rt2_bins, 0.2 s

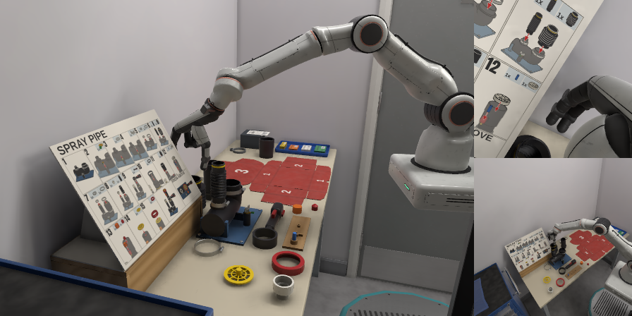R 859 62 184, 0 1 -100, 94 -35 0, 79, tips 21 16 176, 34 117 178, 9 117 178, -14 57 94, -31 56 84. Base. Camera 573 1182 586, 11 -94 -32, -99 -12 1

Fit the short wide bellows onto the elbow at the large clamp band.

0 128 128 121 128 128 117 106 128 128 128 128 128 128 128 128 128 128 128 128 128 128 128 128 128 128
